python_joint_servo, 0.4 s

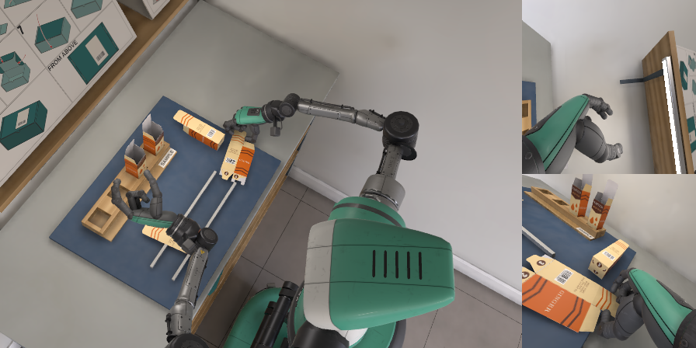R joints 54 95 -63 100 114 -32 -16, 488 -438 869, 6 22 -97, 98 16 10, 21, tips 17 22 106, 17 72 107, 6 44 72, -10 40 64, -22 39 58. L joints 129 20 -123 111 2 -82 -117, 603 -20 1199, 67 -56 49, -72 -64 27, 56, tips 15 -12 124, 24 -82 126, 6 -82 125, -10 -40 66, -21 -39 60. Torso joints 221. Base. Camera 274 420 2336, 6 -47 -88, -90 -41 16
right.servo_j([0.948, 1.659, -1.106, 1.744, 1.995, -0.552, -0.278])
right.gripper.move(0.021)
right.move_thumb(0.017, 0.022, 0.106)
right.move_index(0.017, 0.072, 0.107)
right.move_middle(0.006, 0.044, 0.072)
right.move_ring(-0.010, 0.040, 0.064)
right.move_little(-0.022, 0.039, 0.058)
left.servo_j([2.245, 0.343, -2.139, 1.930, 0.036, -1.435, -2.047])
left.gripper.move(0.056)
left.move_thumb(0.015, -0.012, 0.124)
left.move_index(0.024, -0.082, 0.126)
left.move_middle(0.006, -0.082, 0.125)
left.move_ring(-0.010, -0.040, 0.066)
left.move_little(-0.021, -0.039, 0.060)
torso.move(0.221)
base.move(0.000, 0.000, 0.000)

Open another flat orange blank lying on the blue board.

right.servo_j([0.947, 1.660, -1.106, 1.744, 1.994, -0.552, -0.277])
right.gripper.move(0.013)
right.move_thumb(0.018, 0.027, 0.106)
right.move_index(0.018, 0.066, 0.108)
right.move_middle(0.006, 0.044, 0.075)
right.move_ring(-0.010, 0.040, 0.066)
right.move_little(-0.021, 0.039, 0.060)
left.move_index(0.024, -0.083, 0.126)
left.move_little(-0.021, -0.039, 0.059)
